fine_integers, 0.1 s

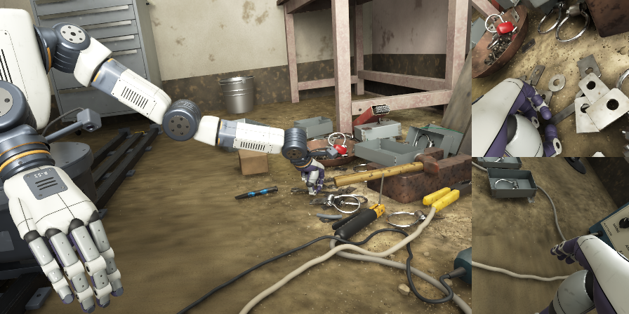R 618 -55 223, 0 0 -100, 100 0 0, 96, tips 15 -12 123, 21 106 124, 4 106 125, -13 107 122, -28 104 102. L 469 719 -4, 0 0 -100, 18 -98 0, 1, tips 17 -36 106, 18 -60 107, 6 -44 65, -9 -41 58, -21 -40 53. Base. Camera 1031 -187 460, -68 68 -28, 73 67 -12
61794,-5489,22288,-22220,-22195,1,9600,1494,-1202,12307,2111,10563,12425,395,10632,12533,-1255,10667,12163,-2815,10435,10223,46861,71891,-420,-31251,-2829,-22,97,1737,-3589,10558,1824,-5961,10703,634,-4411,6508,-947,-4054,5778,-2113,-4002,5256,0,0,0

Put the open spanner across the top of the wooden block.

61799,-5484,22278,-22222,-22197,10,9600,1492,-1200,12307,2112,10562,12425,393,10631,12533,-1256,10666,12164,-2816,10434,10224,46804,71841,-626,-31222,-2827,-1,58,1781,-3887,10453,1918,-5718,10581,634,-4510,6252,-952,-4109,5681,-2099,-4051,5200,-2,0,-1
